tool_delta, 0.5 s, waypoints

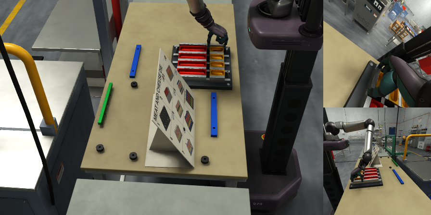R 251 1149 1636, -2 100 -1, 100 2 -9, 46, tips 15 3 125, 15 82 125, 7 45 62, -10 43 56, -22 42 51. Base. Camera 2058, -2 70 72, 100 3 0

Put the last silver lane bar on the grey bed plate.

R500500508500500500484t501531497i503471494m500500500r500499500l501500500 B500501500
